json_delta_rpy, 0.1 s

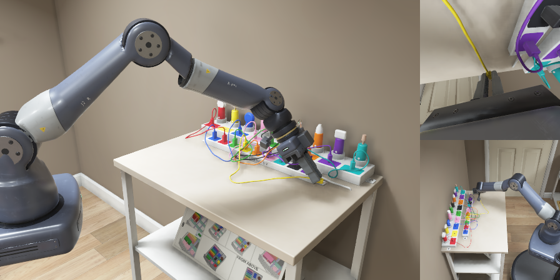R 757 -138 54, 43 -46 -78, 73 68 0, 11. Base. Camera 244 -826 481, 29 88 -37, 95 -32 0

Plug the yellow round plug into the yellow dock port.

{"arm": {"position": {"x": -3.5, "y": 10.2, "z": 18.6}, "rotation": {"roll": 2.6, "pitch": 2.0, "yaw": -2.5}, "grip": 0.00}}
